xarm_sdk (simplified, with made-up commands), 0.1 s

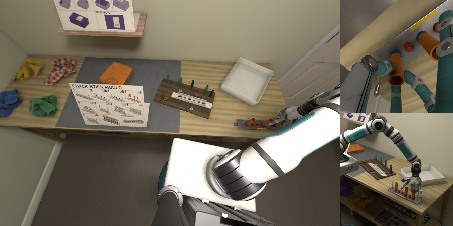R 475 -427 89, 3 0 -100, 99 15 3, 18, tips 0 -15 145, 96 -31 142, 10 14 146, -11 15 146, -89 -29 145. Base. Head 12 64. Camera 3 197 895, 43 9 -90, 21 -98 0
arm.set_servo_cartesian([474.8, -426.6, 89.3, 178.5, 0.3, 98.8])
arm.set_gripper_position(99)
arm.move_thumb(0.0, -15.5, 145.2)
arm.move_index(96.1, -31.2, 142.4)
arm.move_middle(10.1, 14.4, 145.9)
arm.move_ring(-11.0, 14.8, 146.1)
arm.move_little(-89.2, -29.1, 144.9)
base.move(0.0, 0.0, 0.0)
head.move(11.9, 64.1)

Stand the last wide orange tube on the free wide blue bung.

arm.set_servo_cartesian([474.4, -426.3, 80.4, 178.6, 0.3, 102.3])
arm.set_gripper_position(18)
arm.move_thumb(0.0, 11.2, 126.3)
arm.move_index(95.9, -31.1, 142.5)
arm.move_middle(-8.5, -5.9, 128.0)
arm.move_ring(6.2, -8.1, 127.1)
arm.move_little(-89.1, -29.2, 144.9)
head.move(11.9, 64.0)
